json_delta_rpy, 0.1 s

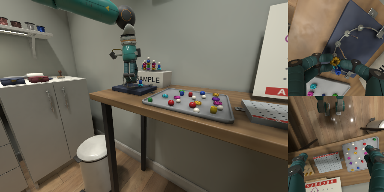R 370 41 1045, 0 0 -100, 0 100 0, 126, tips 0 -75 146, 12 74 147, -12 74 147. L 456 432 849, 15 2 -99, 79 60 14, 13, tips 0 16 129, 12 -14 130, -12 -14 130. Base. Camera 157 66 923, 67 68 -28, 71 -70 0

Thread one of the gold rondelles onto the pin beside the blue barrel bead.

{"left": {"position": {"x": 0.0, "y": -0.1, "z": -3.9}, "grip": 0.09}}
